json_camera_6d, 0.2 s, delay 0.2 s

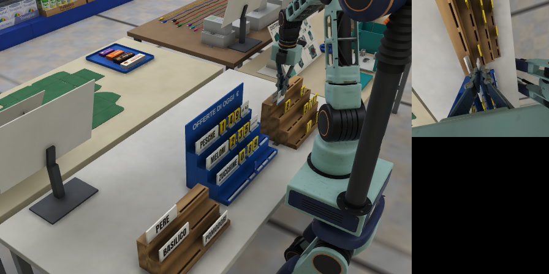R 288 -180 1700, -1 81 58, 82 34 -46, 4. Base. Camera 1049, 1 -82 -57
{"arm": {"position": [0.288, -0.180, 1.700], "rotation": [0.573, -0.476, 0.667, 0.820, 0.338, -0.463], "gripper": 0.004}, "base": [0.000, 0.000, 0.000]}

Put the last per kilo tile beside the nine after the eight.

{"arm": {"position": [0.237, -0.103, 1.661], "rotation": [0.572, -0.470, 0.672, 0.820, 0.334, -0.465], "gripper": 0.000}, "base": [0.000, 0.000, 0.000]}
